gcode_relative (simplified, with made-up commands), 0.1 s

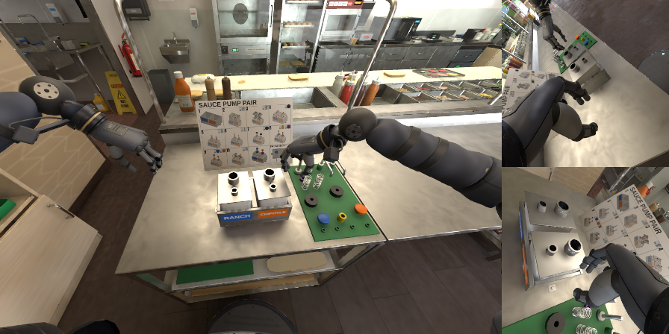R 517 -117 171, 0 0 -100, 53 85 0, 38, tips 15 20 124, 24 73 125, 7 73 125, -10 40 66, -22 39 59. L 441 321 232, -1 0 -100, -10 100 0, 44, tips 15 -17 124, 23 -76 126, 6 -77 125, -10 -40 66, -21 -39 59. Base. Camera 132 4 563, 71 4 -71, 5 -100 0

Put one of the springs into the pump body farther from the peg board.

T1 G91 G1 X12.1 Y-15.8 Z-8.3 A0.1 B0.1 C-2.9 S38.5
T2 G91 G1 X0.0 Y0.0 Z0.0 A0.0 B0.0 C0.0 S44.1
